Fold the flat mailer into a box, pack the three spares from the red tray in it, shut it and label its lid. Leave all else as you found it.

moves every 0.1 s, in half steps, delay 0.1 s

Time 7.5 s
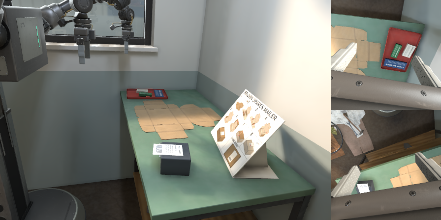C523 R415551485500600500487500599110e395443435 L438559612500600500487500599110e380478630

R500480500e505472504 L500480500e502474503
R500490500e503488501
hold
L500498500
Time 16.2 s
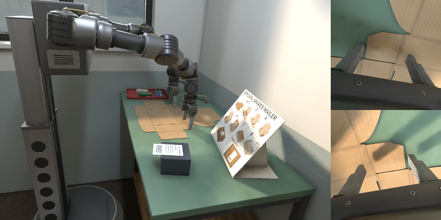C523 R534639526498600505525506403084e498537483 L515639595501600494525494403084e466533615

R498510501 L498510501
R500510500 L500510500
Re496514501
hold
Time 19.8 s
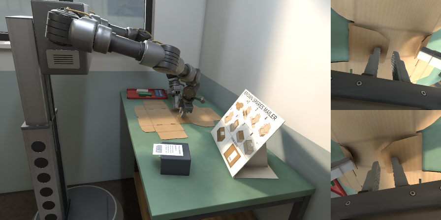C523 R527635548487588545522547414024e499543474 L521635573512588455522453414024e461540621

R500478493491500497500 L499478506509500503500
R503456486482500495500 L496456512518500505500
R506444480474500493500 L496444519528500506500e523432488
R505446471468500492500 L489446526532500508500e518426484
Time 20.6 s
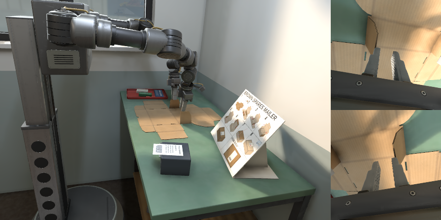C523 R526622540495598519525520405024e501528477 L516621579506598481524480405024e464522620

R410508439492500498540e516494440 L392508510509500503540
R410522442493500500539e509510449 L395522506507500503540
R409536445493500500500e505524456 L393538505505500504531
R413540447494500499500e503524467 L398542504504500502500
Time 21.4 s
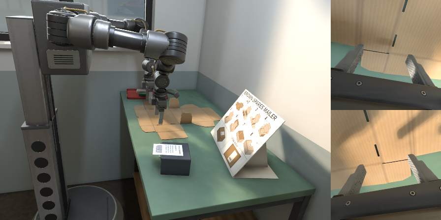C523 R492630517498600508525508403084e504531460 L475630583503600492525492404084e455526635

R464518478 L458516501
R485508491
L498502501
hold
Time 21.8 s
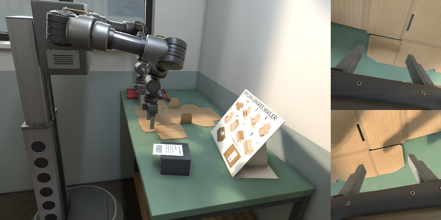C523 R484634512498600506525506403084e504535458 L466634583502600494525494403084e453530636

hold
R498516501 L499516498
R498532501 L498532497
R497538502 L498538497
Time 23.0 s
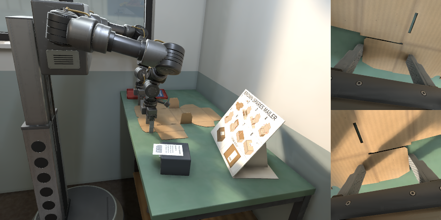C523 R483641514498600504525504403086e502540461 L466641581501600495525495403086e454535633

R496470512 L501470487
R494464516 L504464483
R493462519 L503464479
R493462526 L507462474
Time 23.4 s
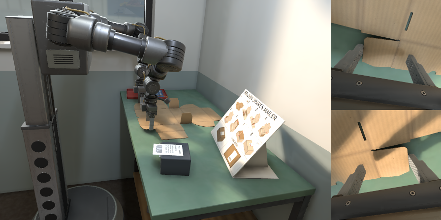C523 R483636514498600504525505403086e503537462 L466636580501600496525495403086e455531633

R491464530503500501490 L508464471497500499490
R490468533 L508468468
R490472533506500501477e499476524 L510472467496500498477
R490480535e499484520 L510478465
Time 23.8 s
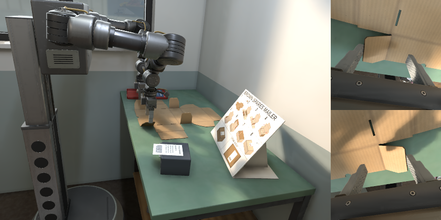C523 R482628518499600503525504403077e503532466 L467628577501600497525497403079e458526630

R489490538507500503482 L509490463492502498481
R492498532512500504500 L509498470486502497500
R492506532522500507485 L508506471478500495485
R493514526527500509500 L507514474472500494500
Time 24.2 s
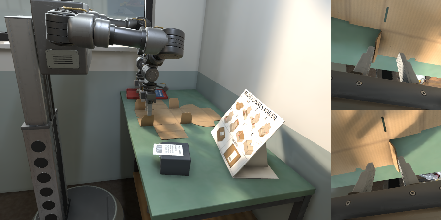C523 R480623524498600508525508403040e503529468 L468623570503600492525492403039e459524629

R493522526530500509490 L505522475470500494490
R495532522532500508500 L505530478468500492500
R496536519532500508500 L505534482470500494500
R495532522530500509500 L507530478471500492500
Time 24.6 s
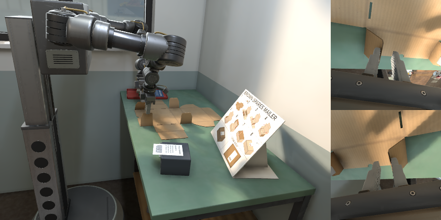C523 R479626529493597524524525406024e504535459 L469626566507597476524475406024e453529636

R494524523526500507500 L506524477474500493500
R494524520522500505500 L505524478477500494500
R495524518517500504500 L504524483482500495500
R497524514511500502500 L504524488
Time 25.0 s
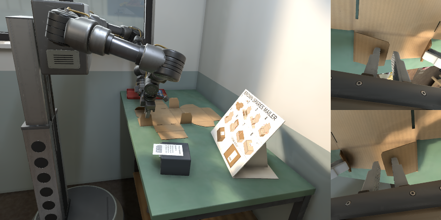C523 R478632533489591541523542412024e502545450 L471631561510591459523457412024e446539642

R497522509 L503522491496500498500
L503514493e505508492
R500502500497500499500 L499502498500500500500
R501478494491500497500 L499478506509500503500
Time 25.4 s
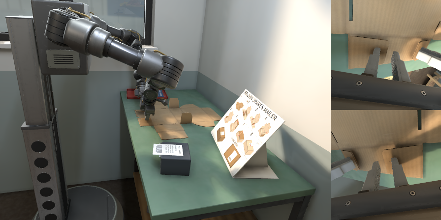C523 R477636535488588545522547414024e500550448 L471636560512588455522453414024e444543642

R504456488482500495500 L496456512518500505500
R504444481474500493500e519424552 L496444519526500507500
R509444473467500493500 L494444528532500508500
R526450471466500491500 L505450540534500509500
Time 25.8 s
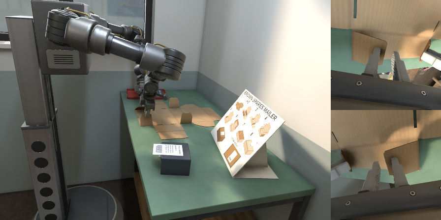C523 R478627533491594533524534409024e503537457 L471627562509594467523465409024e451531638

R548458478466500491476 L518458553532500508536
R574478507471500492500 L527470571523500506500
R589502538477500494500 L527482590515500505500
R588534550481500496500 L526502602509500503500
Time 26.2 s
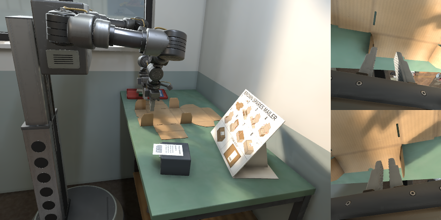C523 R487621530496599515525515404005e504528466 L473620571505598483524483405042e455522635

R577558548483500496500 L523518605508500502500
R563568535485500495500 L522534600508500502500
R551560524490500495500 L521542591e476510525
R531538511 L521546584506500501500e484514515
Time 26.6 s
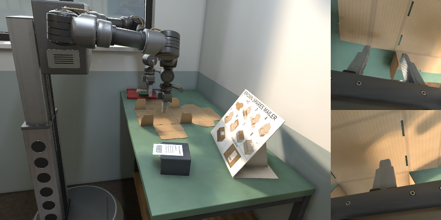C523 R502630539498600502525503403000e499531484 L478623592503599489525489404060e448521643

L522544581507500500500e488514510
L519540573
R499502498499500498500 L514536562506500501500
L510518537
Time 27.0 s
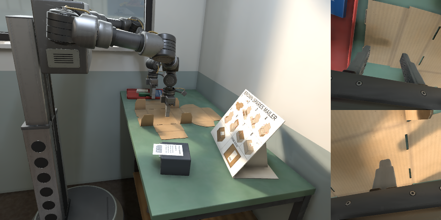C523 R506635540499600500525500403000e496534489 L482632608502600493525493403060e445524646

L504506514
hold
hold
hold
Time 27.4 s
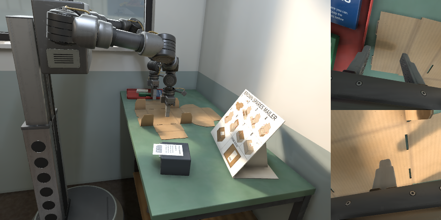C523 R506635540500600500525500403000e496534489 L484634613501600494525494403060e445526646

R501514502 L502518499
R502528503 L503534498
R501532502 L502538496
R502524499 L504526495
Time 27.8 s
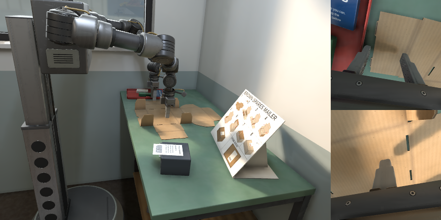C523 R507637541500600500525500403000e495536490 L484637613501600494525494403060e445528645

R499516498 L502514492
R494514499 L502504489
R494516499 L503502486
R493522500 L504502488
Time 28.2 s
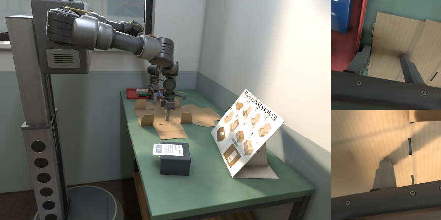C523 R507641541500600500525500403000e494539491 L484641612501600494525494403060e447531643

L504500488
L504498488497500499500
R493522500 L505494490
L505488490
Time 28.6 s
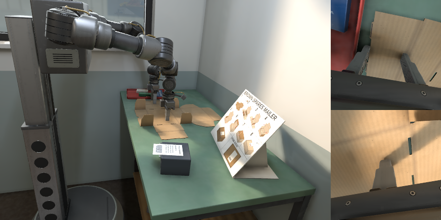C523 R507641541501600499525499403000e494539491 L484641611501600496525495403062e447531642

L505480490
L506470487
L507462481
L508456476
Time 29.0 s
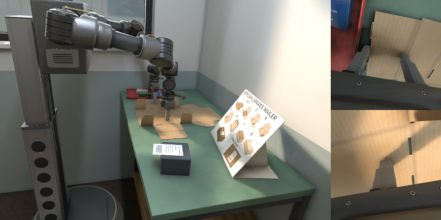C523 R507641541501600499525499403000e494539491 L484637611502600496525495403061e447528643

L510452465
L512454464
L505474490
L496500527
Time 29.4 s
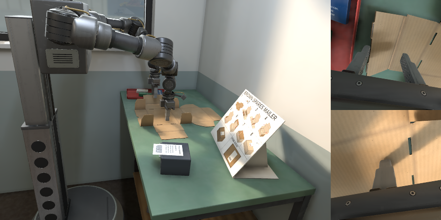C523 R507641541501600499525499403000e494539491 L485628607502600496525495403061e448523643

L492530543e480512520
L492550536e489524509
L496560517
L501556502
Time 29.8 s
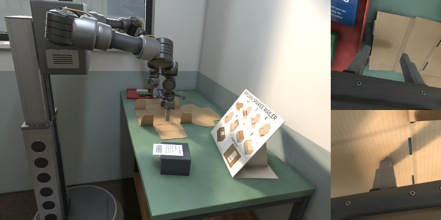C523 R507641541501600499525499403000e494539490 L484632612502600494525494403060e445525645

L505538492
L505516490
L505498490
L505490490
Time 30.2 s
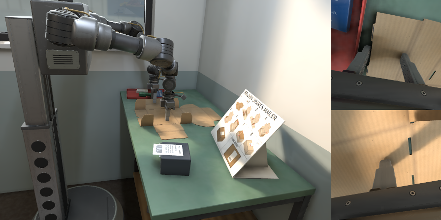C523 R507641541501600500525499403000e494539490 L484640611502600494525494403060e446530644

L506478487
L506468484
L507462478
L510462472
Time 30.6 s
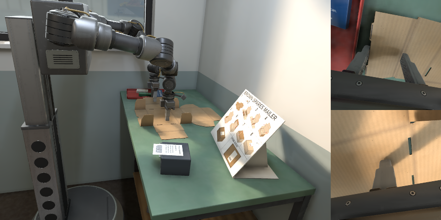C523 R507641541501600499525499403000e494539491 L485636610502600495525494403061e447528644

L512464464
L514468455
L516478451
L516488451
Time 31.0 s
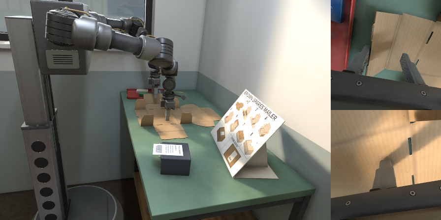C523 R507641541501600499525499403000e494539491 L486628604502600495525495403061e449523642

L516500454
L513508461
L509510477
hold
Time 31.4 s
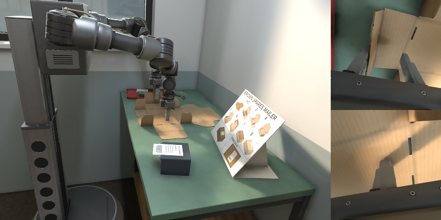C523 R507641541501600500525499403000e494539491 L488627595502600494525494403060e453524637

L503502498
hold
hold
L502526503e502510496
L502550506
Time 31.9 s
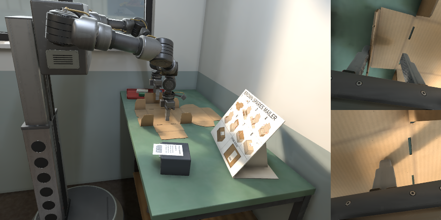C523 R507641541501600500525499403000e494539491 L489628594502600494525494403060e454525636

L501560504
L503552501
L502538499
L504526495
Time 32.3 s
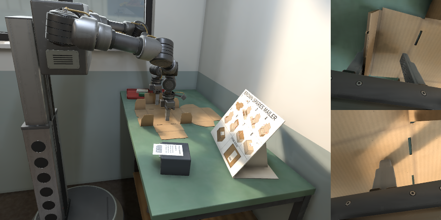C523 R507641541501600500525499403000e494539490 L489639595502600494525494403060e455531634

L505514490
L506506487
L504494488
L504484488
